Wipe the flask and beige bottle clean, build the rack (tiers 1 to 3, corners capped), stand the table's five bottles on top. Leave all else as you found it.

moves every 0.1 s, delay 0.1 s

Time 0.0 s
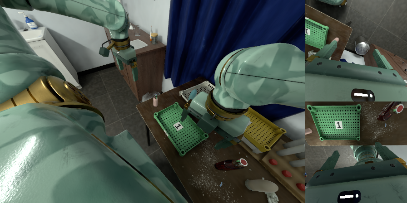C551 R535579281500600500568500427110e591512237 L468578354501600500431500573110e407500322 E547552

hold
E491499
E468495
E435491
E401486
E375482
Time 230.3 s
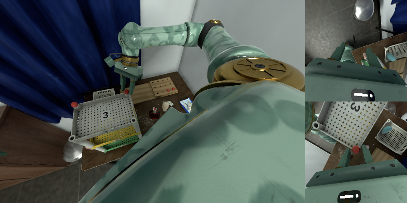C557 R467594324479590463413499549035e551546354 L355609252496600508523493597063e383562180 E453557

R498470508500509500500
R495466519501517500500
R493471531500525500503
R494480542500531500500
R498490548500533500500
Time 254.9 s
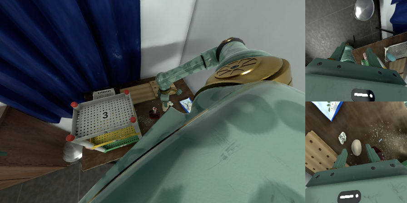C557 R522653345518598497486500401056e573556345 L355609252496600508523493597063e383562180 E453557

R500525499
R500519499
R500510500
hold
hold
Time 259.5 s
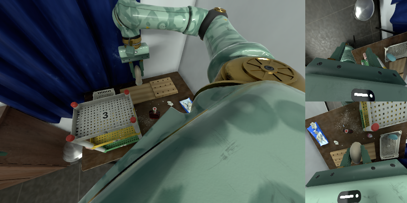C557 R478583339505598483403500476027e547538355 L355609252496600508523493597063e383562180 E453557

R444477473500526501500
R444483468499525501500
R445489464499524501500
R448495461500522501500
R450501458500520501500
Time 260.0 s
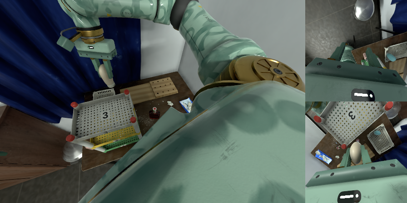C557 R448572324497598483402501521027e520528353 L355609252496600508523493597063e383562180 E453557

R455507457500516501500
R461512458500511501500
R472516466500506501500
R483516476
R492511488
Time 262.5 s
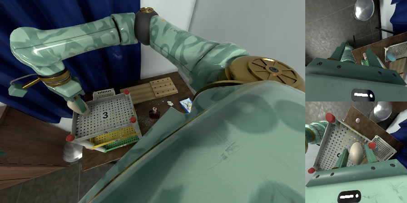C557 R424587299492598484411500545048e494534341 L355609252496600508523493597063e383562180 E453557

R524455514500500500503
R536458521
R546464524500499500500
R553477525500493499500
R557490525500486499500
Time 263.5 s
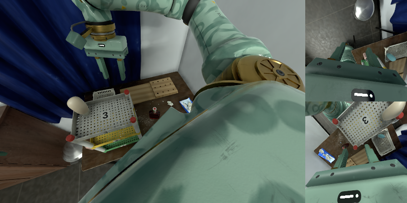C557 R466568319498598481400499504051e533527355 L355609252496600508523493597063e383562180 E453557

R534535510500465499500
R531536509500465500500
R528537508501466500500
R526538507501467500500
R524539507501467500500
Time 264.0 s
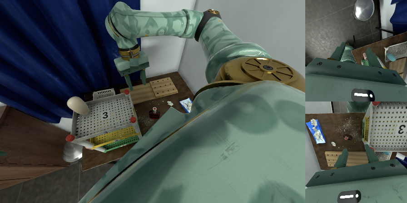C557 R483587324509598485417499444051e546541355 L355609252496600508523493597063e383562180 E453557

R523541506500466500500
R522544506500465500500
R521548506501465500500
R520552505501467500500
R518555504501475500500
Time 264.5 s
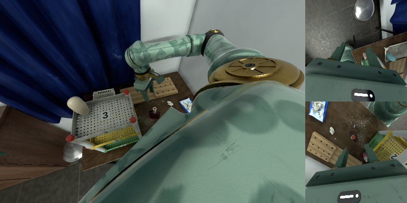C557 R495610328517598494466500406051e556554351 L355609252496600508523493597063e383562180 E453557

R516558503500482500500
R511551502500491501500
R505540501
R502522500
hold
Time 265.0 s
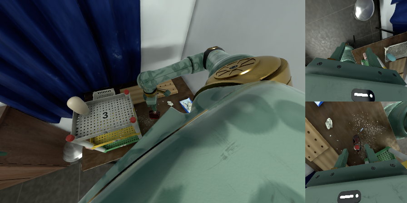C557 R502637329518598498494500400051e561566346 L355609252496600508523493597063e383562180 E453557

R500500500
hold
R500502500
R500513499
R499525498500499500500
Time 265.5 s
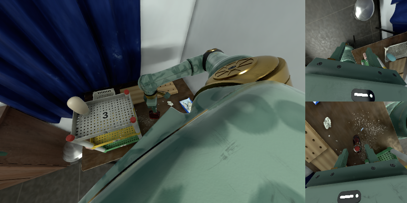C557 R502640329517599499494500400051e561567345 L355609252496600508523493597063e383562180 E453557

R499530498
R500529499
R500529500
R500528500
R500524500
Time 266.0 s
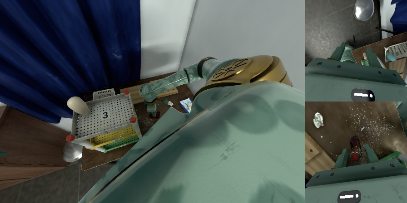C557 R502656329518598499495500400051e559574342 L355609252496600508523493597063e383562180 E453557

R501518500
R501510499
R500504500
hold
R500499500500500500460
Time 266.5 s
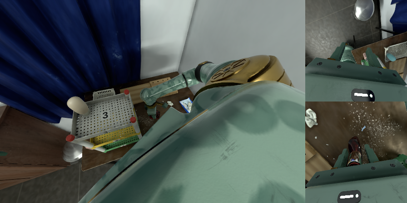C557 R502663329517598499495500400051e558578340 L355609252496600508523493597063e383562180 E453557

R500499500500500500460
R501499500500500500460
hold
hold
hold
R500482499500505500500
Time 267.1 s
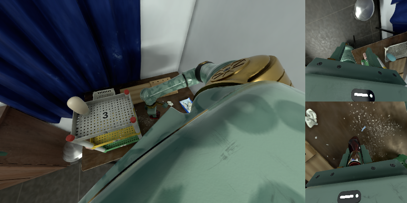C557 R502663329517598499495500400030e558578340 L355609252496600508523493597063e383562180 E453557

R499462499500510500500
R497446499500518500500
R495436497500525500500
R491432496500530499500
R489433495500533499500
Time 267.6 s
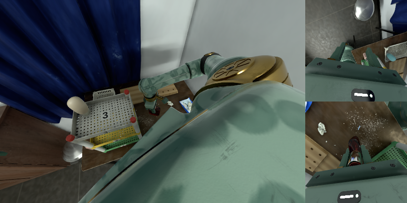C557 R501642328516599495470500405030e561569345 L355609252496600508523493597063e383562180 E453557

R486435494500535499500
R484436493499535500500
R481439492499535500500
R478440490500536500500
R475442489500535500500
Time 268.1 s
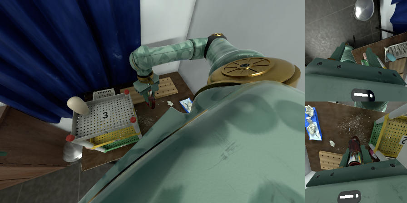C557 R493608325510599486420500440030e558554351 L355609252496600508523493597063e383562180 E453557

R472443488499535500500
R467444485499535500500
R463447482500534500500
R458452478500534500500
R454459474499533500500
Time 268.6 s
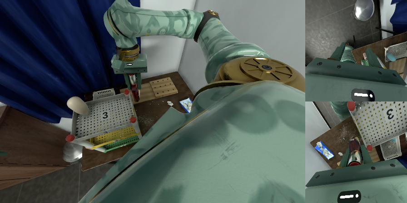C557 R477579318500599483400500499030e542538355 L355609252496600508523493597063e383562180 E453557

R453474472499528501500
R453487470500523501500
R458505470500514501500
R463518472500507501500
R475526479499502501500
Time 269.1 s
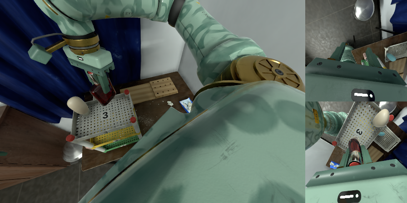C557 R453568303493599485410500544030e516526352 L355609252496600508523493597063e383562180 E453557

R486526487
R494517494
R499507498
hold
hold
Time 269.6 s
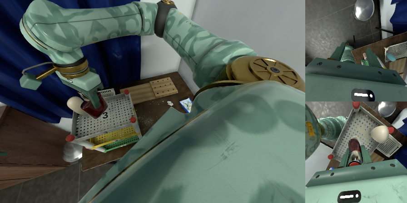C557 R445578297492598484411500545030e507533349 L355609252496600508523493597063e383562180 E453557

R500513500
R499525500
R500522500
R500513500
R501508500
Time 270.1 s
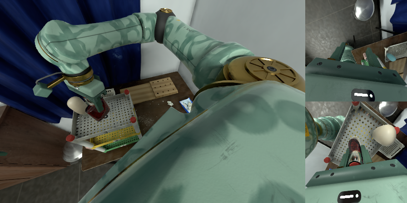C557 R445586297492598484411500545030e507538349 L355609252496600508523493597063e383562180 E453557

R501507499500500500514
hold
R500502500
hold
hold
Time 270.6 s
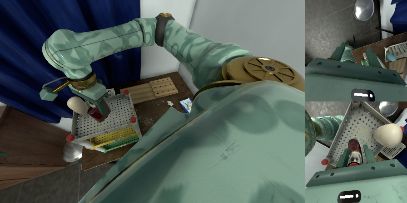C557 R445589297492598484411500545044e507540349 L355609252496600508523493597063e383562180 E453557

hold
R501485499e499493500
R501471501
R504470508
R509478517
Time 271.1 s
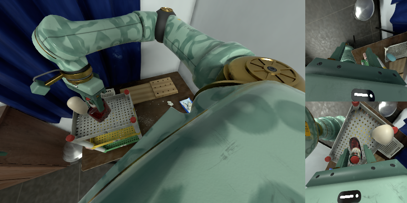C557 R445581297492598484411500545044e507537349 L355609252496600508523493597063e383562180 E453557

R516488533499500500500
R522496547498500501500
R524505553496500502500
R523512553494501504505
R520522549492501504500
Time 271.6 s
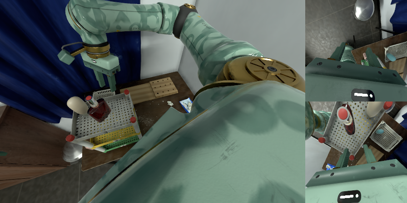C557 R454578318489597480411500545044e525536354 L355609252496600508523493597063e383562179 E453557

R518531547491501505505
R514540540491501505500
R509546530491501505500
R502554519491501505500
R497558509491501505500
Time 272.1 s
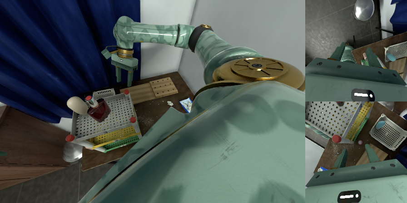C557 R462598339481591463412500547054e544550354 L355609252496600508523493597063e383562180 E453557

R492560499492501505500
R489558491492501505500
R487557485493501504500
R486554483495500503500
R488547485498500502500
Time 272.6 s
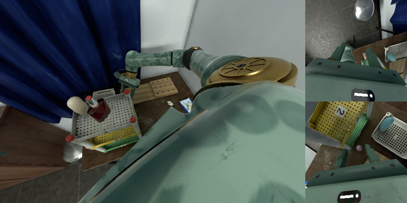C557 R457630337474583451412501548054e542567349 L355609252496600508523493597063e383562180 E453557

R492536489
R496520494
hold
hold
R500499499
R500502499
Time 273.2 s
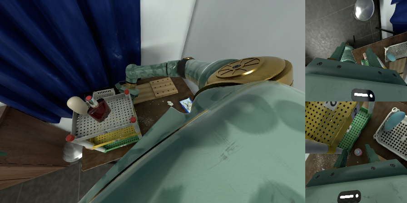C557 R455643333473582450412500548054e537576345 L355609252496600508523493597063e383562180 E453557

R500514498
R499527497
R499530497
R500528499
R501526500
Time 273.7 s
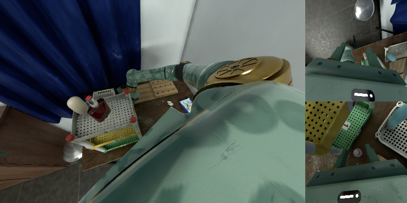C557 R454652332473582450412500548054e535580342 L355609252496600508523493597063e383562180 E453557

R501525499
R500522500
R500519500
R500511500
hold
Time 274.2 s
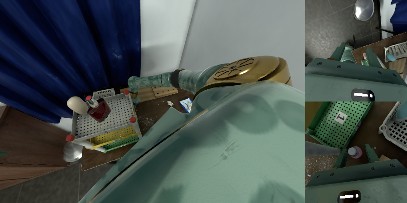C557 R454664332473582450412500548054e530586337 L355609252496600508523493597063e383562180 E453557

hold
R500499500500500500497
hold
R500500499500500500497
hold
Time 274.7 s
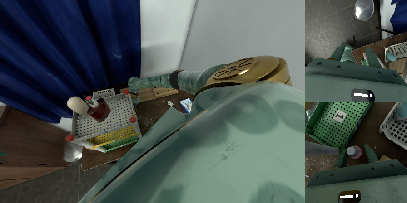C557 R454665333473582450412500548051e529586336 L355609252496600508523493597063e383562180 E453557

R500500500500500500497
R500499500
R500499500500500500497
hold
R501500500500500500497
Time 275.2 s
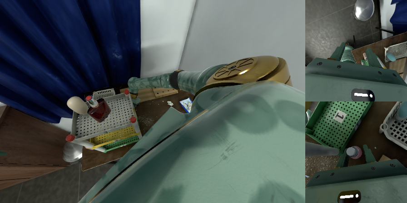C557 R454665332473582450412500548042e529586336 L355609252496600508523493597063e383562180 E453557

hold
R500499500500500500497
hold
R500499499500500500497
hold
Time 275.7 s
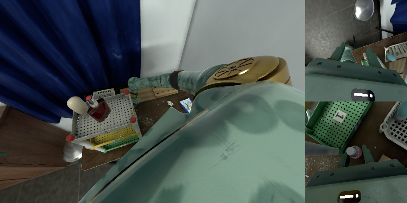C557 R454665333473582450412500548036e529586336 L355609252496600508523493597063e383562180 E453557

R501500500500500500497
hold
R500500500500500500497
hold
hold
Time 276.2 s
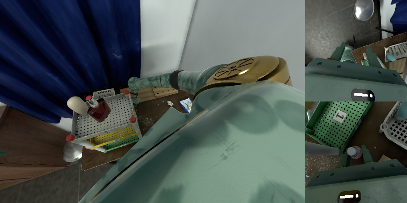C557 R454665333473582450412500548033e529586337 L355609252496600508523493597063e383562180 E453557

R500482500
R500463500
R500446502e519474520
R500437502e517469521
R499432503
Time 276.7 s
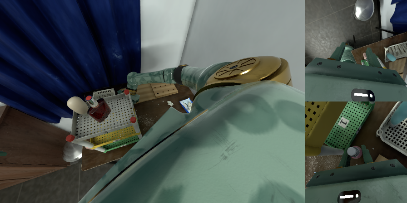C557 R454652333473582450412500548033e535581341 L355609252496600508523493597063e383562180 E453557

R499432504
R498432506
R498432506
R498433505
R499433503
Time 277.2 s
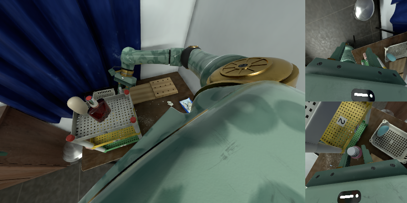C557 R453617335472582450413500548033e540565350 L355609252496600508523493597063e383562180 E453557

R500434497
R502437490
R505449479
R508462469
R511476458
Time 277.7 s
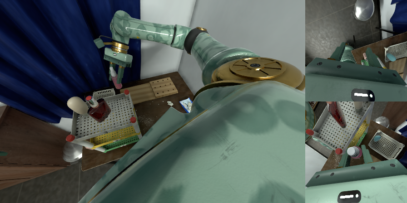C557 R454585332472582450413500548033e541551354 L355609252496600508523493597063e383562180 E453557

R512487452
R511499458e506497500
R509506469
R505506484
R502502495
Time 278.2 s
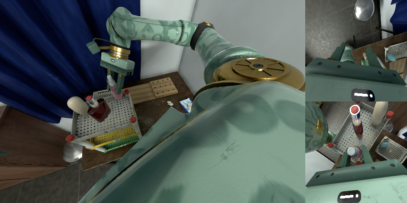C557 R459580312472582450412500548033e545548354 L355609252496600508523493597063e383562180 E453557

hold
hold
R502513500501500502500
R504525501503500503500
R504522501
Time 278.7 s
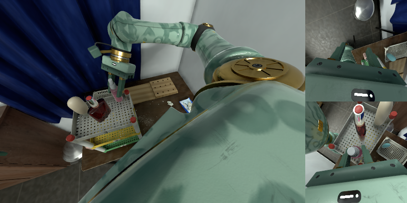C557 R460583311472582450412499548033e546549354 L355609252496600508523493597063e383562180 E453557

R502512500
R500508499
R500507499500500501514
R500504500
hold
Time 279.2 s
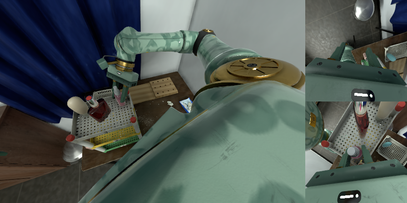C557 R461591311470582451412496548038e548553353 L355609252496600508523493597063e383562180 E453557

hold
hold
hold
R501485500 L509490506
R501472501 L518482513
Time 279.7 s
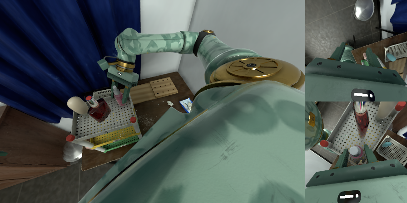C557 R461591311470582452412496548047e548553353 L355609252496600508523493597063e383562180 E453557

R503471505 L526487518
R506480510 L528498519
R507491521 L520502513
R507502532501499500500
R504514543506498502500
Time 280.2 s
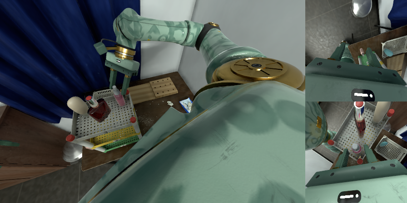C557 R462580316469582452413496548047e550548354 L366605260496600508523493597063e383561184 E453557

R500523550511496504500
R498529555515495506500 L500500500
R497530555517495506500
R498530552516496505500
R499527545513497504500
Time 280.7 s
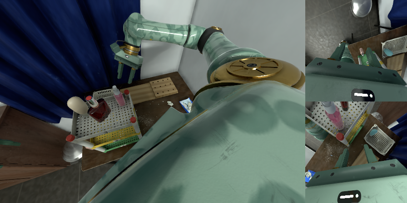C557 R463592342466588466410481539047e553551352 L366605260496600508523493597063e383561184 E453557

R500517528508499503500
R500506511
hold
R500499499501500500500
hold
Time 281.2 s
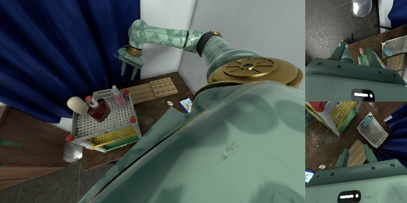C557 R462600355463590475410473534047e554554352 L366605260496600508523493597063e383561184 E453557

hold
B500501497
B500505487
B500510472
B501515457
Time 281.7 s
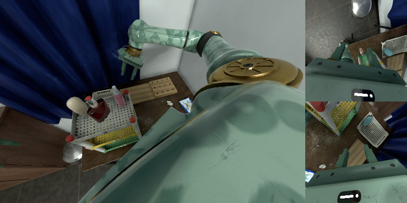C557 R462600354463590476410472534047e553554352 L366605260496600508523493597063e382561184 E453557

B502519446
R500500500 B502523436
B502525429
B502527426
B502526427
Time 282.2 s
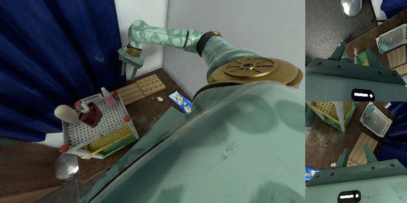C557 R462600355463590476410472534047e554554352 L366605260496600508523493597063e383561184 E453557

B502525429
B502523435
B502519446
B501515458
B500510472
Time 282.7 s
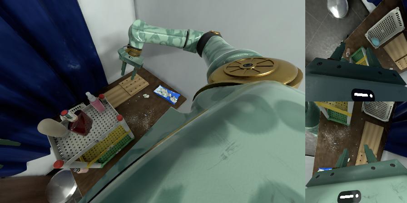C557 R462600355463590476410472534047e554554352 L366605260496600508523493597063e383561185 E453557

B500505486
hold
hold
hold
hold
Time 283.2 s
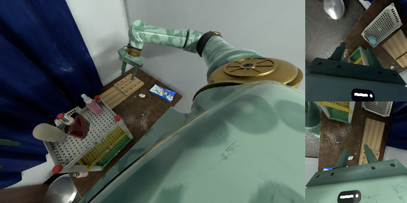C557 R462600355463590476410472534047e554554352 L366605260496600508523493597063e383561184 E453557

L505490508503493498503
L511481518506485496505
L517484532509477494500
L521495542510472491500
L520509545510470489500
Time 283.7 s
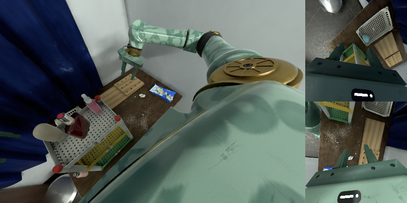C557 R462600355463590476410472534047e554554352 L370600267499599516503484599068e382559188 E453557

L517519543510468487500
L514529537510468485500
L510536530510469484500
L507542522509470483500
L506546518508470481500
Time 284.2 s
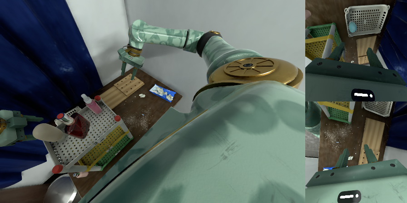C557 R462600355463590476410472534047e554554352 L378611288509593534445476580068e386569198 E453557

L504550513507471480500
L503552509506473480500
L502549505504479483500
L501542502503486488500
L500526500502493494500
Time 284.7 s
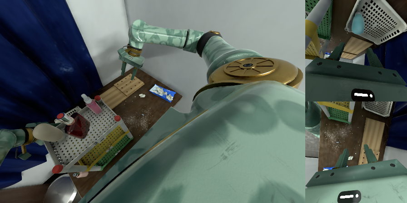C557 R462600355463590476410472534047e554554352 L381637295519584551409495542068e395583199 E453557

hold
L500500499500499500500
L500500499
hold
L500502500
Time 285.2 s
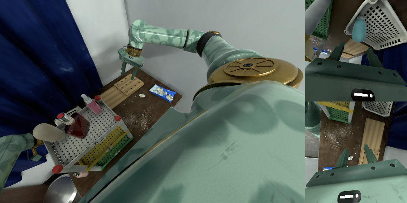C557 R462600355463590476410472534047e554554352 L381643295520582554406500535068e398586200 E453557

L500514502500497500500
L501527503500494500500
L501531502500495500500
L500528501
L499523500
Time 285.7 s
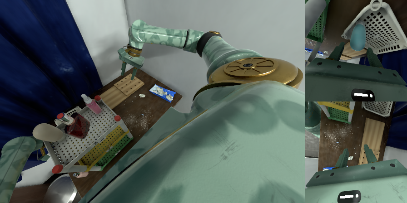C557 R462600355463590476410472534047e554554352 L381653296518582555405501530068e401589203 E453557

L500519499
L500511499
hold
L500499500
L500499500500500501497
